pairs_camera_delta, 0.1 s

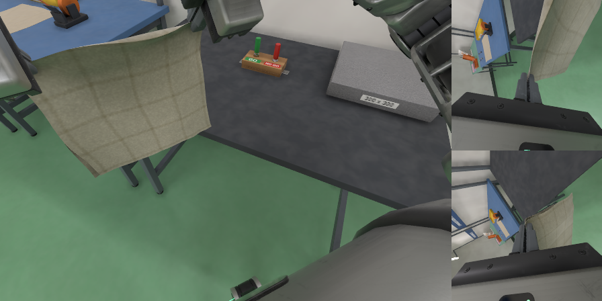R -42 -193 320, -38 -9 92, 34 91 23, 2. L -237 -100 249, -39 -8 92, 35 91 22, 2. Base. Head -24 52. Camera 455, 0 -62 -79

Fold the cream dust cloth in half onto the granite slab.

R: position x=+0 y=+0 z=+0 rotation rx=+0.0 ry=-0.1 rz=-0.1 grip=-2 | L: position x=+0 y=+0 z=+0 rotation rx=+0.0 ry=-0.1 rz=-0.1 grip=-2 | base forward=-49 left=-1 turn_left=+3.4 | head pan=+0.1 tilt=-0.1
